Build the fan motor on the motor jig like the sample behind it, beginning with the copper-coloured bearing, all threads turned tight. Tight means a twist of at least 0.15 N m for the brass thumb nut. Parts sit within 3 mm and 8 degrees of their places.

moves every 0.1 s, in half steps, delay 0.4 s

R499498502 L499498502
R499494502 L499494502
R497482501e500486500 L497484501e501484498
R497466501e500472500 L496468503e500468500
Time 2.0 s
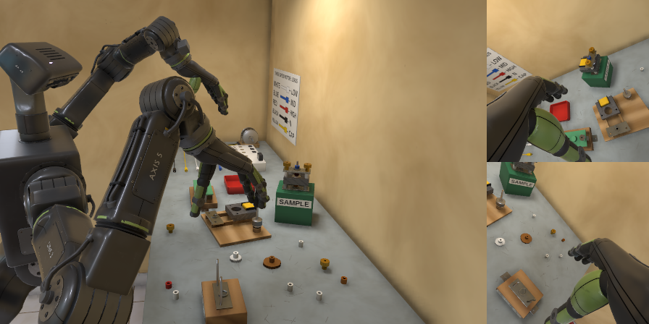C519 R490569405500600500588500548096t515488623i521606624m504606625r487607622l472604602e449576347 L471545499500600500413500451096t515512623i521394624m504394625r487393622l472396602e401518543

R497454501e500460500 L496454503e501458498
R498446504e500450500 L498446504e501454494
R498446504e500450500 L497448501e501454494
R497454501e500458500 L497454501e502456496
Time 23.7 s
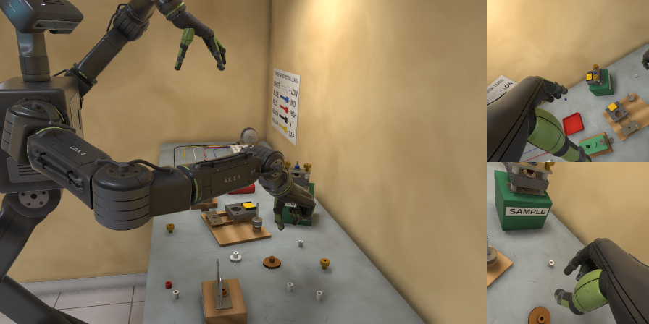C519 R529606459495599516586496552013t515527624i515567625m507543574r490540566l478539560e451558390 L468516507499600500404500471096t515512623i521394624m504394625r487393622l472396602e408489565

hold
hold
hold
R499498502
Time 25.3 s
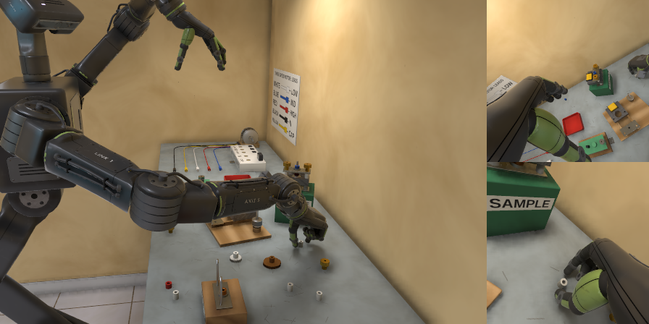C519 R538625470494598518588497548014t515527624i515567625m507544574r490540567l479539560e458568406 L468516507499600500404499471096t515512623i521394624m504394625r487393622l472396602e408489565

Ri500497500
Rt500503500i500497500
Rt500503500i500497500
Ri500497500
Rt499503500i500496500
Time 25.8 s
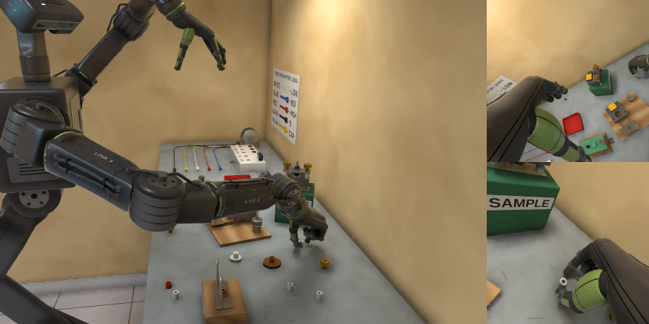C519 R538625470494598518588497548010t515529624i516565625m507544574r490540566l479539560e458568406 L468516507499600500404500471096t515512623i521394624m504394625r487393622l472396602e408489565

Rt499503500
Ri500496500
Rt500503500i500496500
Rt500504500i500498500
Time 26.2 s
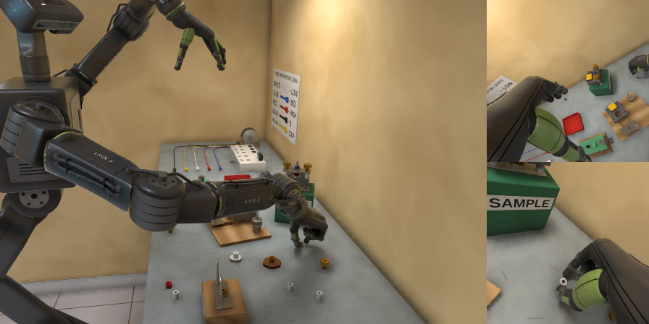C519 R538625470494598518588497548005t516533624i516562625m507544574r490540566l479539560e458568406 L468516507499600500404500471096t515512623i521394624m504394625r487393622l472396602e408489565

Rt501503499i501497499l500500499
Rt501503499m500500497r500501498l500500497
Rt501505498i501494498r500500497
Rt500505499m500500497r500500497l501500497
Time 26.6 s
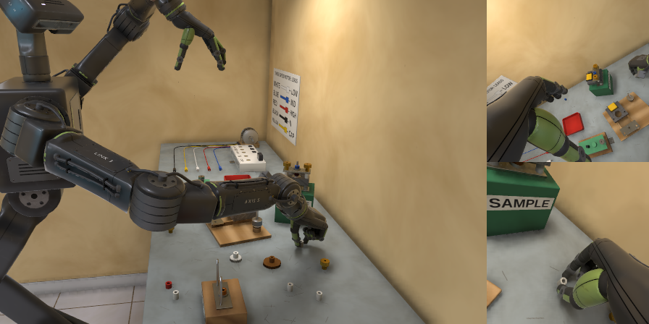C519 R538625470494598518588497548001t515535624i516559626m507544574r490540566l479539560e458568406 L468516507499600500404500471096t515512623i521394624m504394625r487393622l472396602e408489565

Rm500500497r500500497l501501498
Rt500505499m500500497l501501498
R496490500m500500497r500501498l500501498
R490458492r500501498
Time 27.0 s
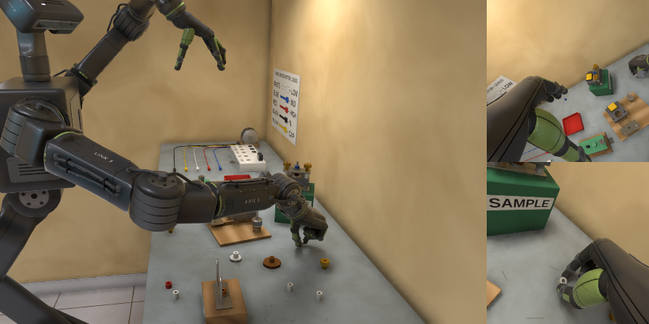C519 R538625470494598518588497548001t515536624i516558625m507544571r490540564l478539557e458568406 L468516507499600500404499471096t515512623i521394624m504394625r487393622l472396602e408489565

R482424479e491466463
R461418451t501506498m500500499r500501498l500500499e473458433
R440434423t500507498i501494498e452462409
R429452406m500500498l500501499
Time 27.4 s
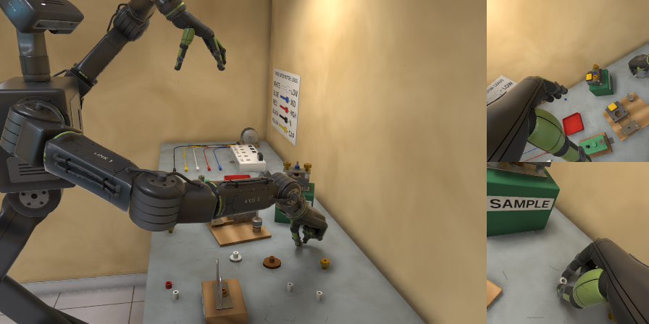C519 R538624469494598518588497548001t515535624i516558625m507544568r490541561l479540555e458568406 L468516507499600500404499471096t515512623i521394624m504394625r487393622l472396602e408489565

R426462402
R424468401
R424470401
R424472401
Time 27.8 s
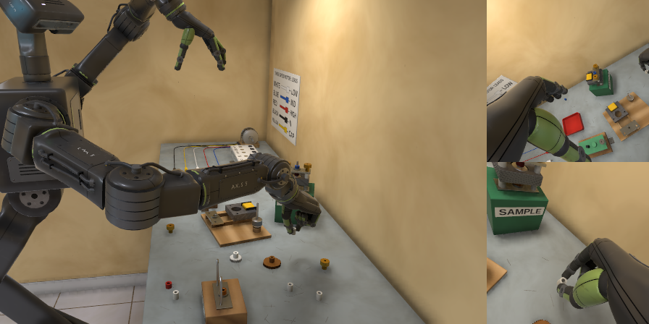C519 R529609457495598518588496548000t515536624i516558625m507544567r490542559l478540554e452560392 L468516507499600500404499471096t515512623i521394624m504394625r487393622l472396602e408489565

R425472399
R425470399
R425470399
R426474402
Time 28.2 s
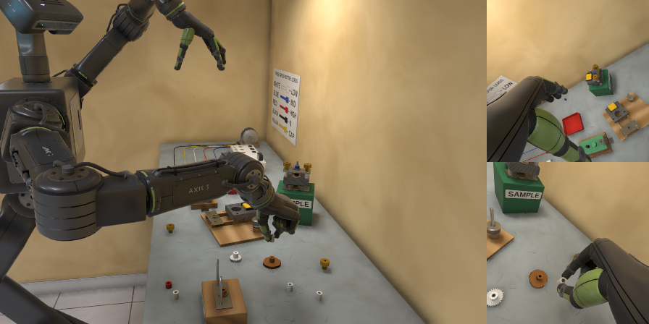C519 R514602435495598518588496548000t515536624i516558625m507544566r490542559l478541553e435554374 L468516506499600500404499471096t515512623i521394624m504394625r487393622l472396602e407489565

R431480409
R448500433
R469516460
R488516484502500501500
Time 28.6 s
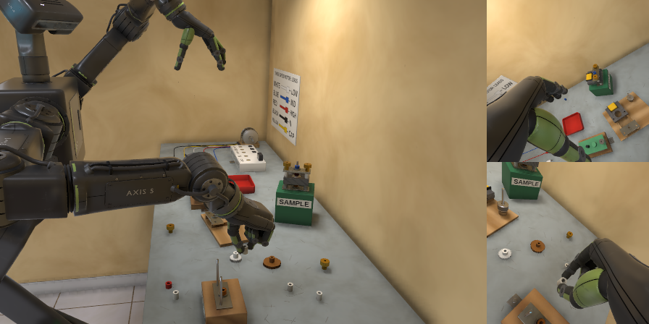C519 R498597413495598518588496548000t515536624i516558625m507544566r490542559l478541553e414545362 L467516506499600500404499471096t515512623i521394624m504394625r487393622l472396602e408489565

hold
R497498501
hold
R497496501
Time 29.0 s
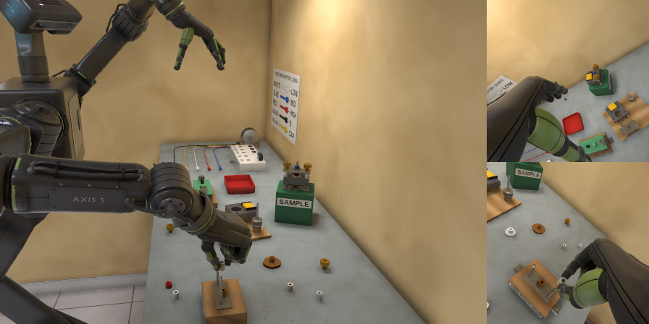C519 R489598401494598518588496548000t515536624i516558625m507544566r490542559l478541553e400539359 L467516506500600500404500471096t515512623i521394624m504394625r487393622l472396602e408489565

R497502501
R498508499
R498510499
R499510502
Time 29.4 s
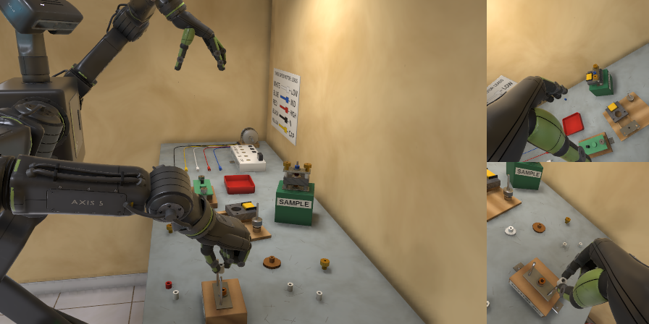C519 R489598400494598519588496548000t515536624i516558625m507544566r490542559l478541553e400539359 L468516507499600500404499471096t515512623i521394624m504394625r487393622l472396602e408489565

R498510504t502507498r500500499
R497508501
R497504501
hold
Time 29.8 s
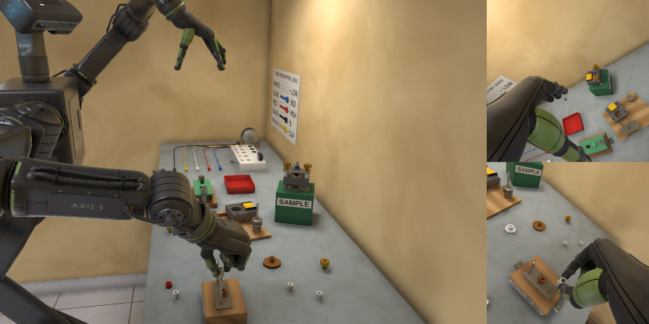C519 R489600400494598519588496548000t515536624i516558625m507544566r490542559l478541553e400539359 L468516507499600500404500471096t515512623i521394624m504394625r487393622l472396602e408489565

hold
hold
R497510501
R497526501
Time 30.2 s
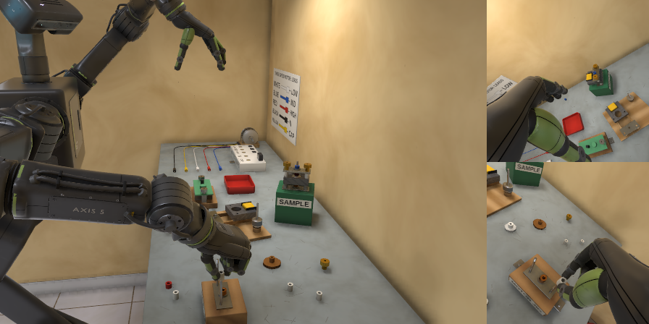C519 R489602400494598519588496548000t516536624i516558625m507544566r490542558l478541553e401539359 L468516507499600500404500471096t515512623i521394624m504394625r487393622l472396602e408489565

R497542501
R497548501
R497546501
R497534501
R497524501
